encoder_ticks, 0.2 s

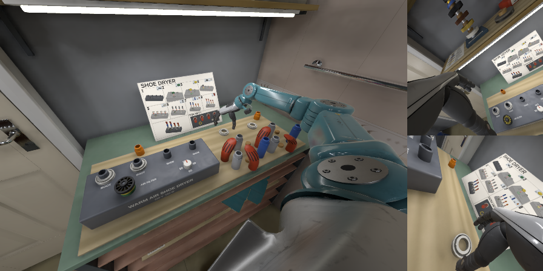R joints 62 77 -56 70 108 -56 -43, 514 -542 63, 0 0 -100, 91 42 0, 83, tips 15 -3 124, 22 96 126, 4 96 126. L joints 155 -13 -76 42 -84 110 -121, 402 -79 548, 0 0 -100, -100 0 0, 96, tips 15 12 123, 21 -106 124, 4 -106 125. Torso joints 279. Base. Camera 143 -57 493, 57 -51 -64, -67 -74 0
2750,2920,1412,2839,3273,1409,1561,83,15,-3,124,22,96,126,4,96,126,3809,1898,1178,2528,1096,3296,668,96,15,12,123,21,-106,124,4,-106,125,279,0,0,2048

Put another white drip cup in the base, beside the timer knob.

2736,2914,1411,2832,3278,1423,1551,73,15,4,125,22,92,126,5,92,126,3808,1897,1178,2527,1096,3296,668,96,15,12,123,21,-106,124,4,-106,125,279,0,0,2048
